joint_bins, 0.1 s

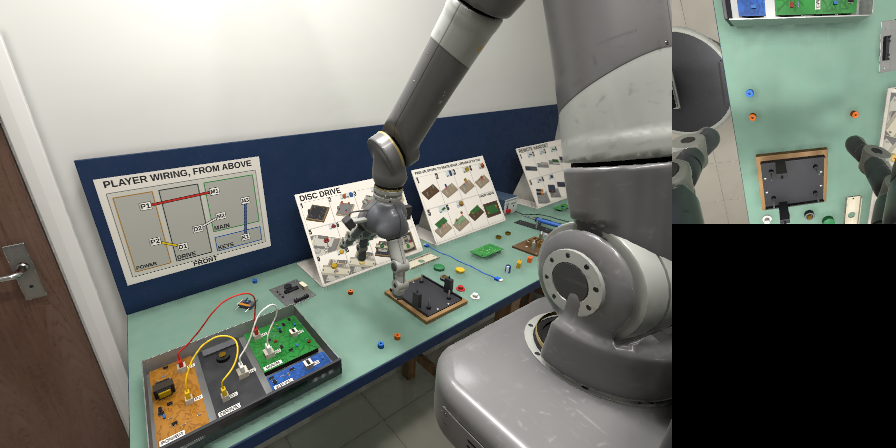R joints 17 13 16 130 -11 36 -5, 483 3 994, 11 5 -99, 99 -7 10, 133, tips 0 -80 177, 30 121 160, 0 76 178, -30 123 158. Torso joints 802. Base. Camera -64 403 1380, 82 -44 -37, -49 -87 -5

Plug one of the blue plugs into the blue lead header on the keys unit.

133 129 122 126 124 126 124 195 128 130 128 128 128 128 128 125 128 128 128 128 128 128 128 128
